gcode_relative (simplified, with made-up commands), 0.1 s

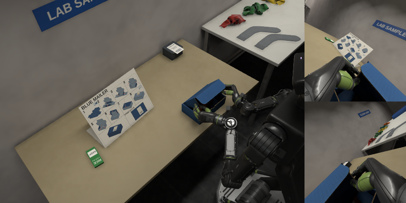R 491 -94 982, 93 34 -17, 36 -92 14, 3, tips 15 37 125, 21 57 127, 4 53 125, -12 50 121, -28 49 110. L 490 110 982, 92 -35 -19, -38 -92 -14, 4, tips 14 -37 124, 22 -58 128, 4 -53 126, -12 -50 121, -27 -49 109. Base. Camera -119 913 2186, 52 -40 -76, -67 -74 -7

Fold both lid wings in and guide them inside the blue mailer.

T1 G91 G1 X-0.7 Y-4.0 Z-1.8 A-0.7 B-0.1 C1.4 S0.1
T2 G91 G1 X-0.3 Y2.9 Z-0.7 A0.3 B-0.4 C-1.5 S0.0
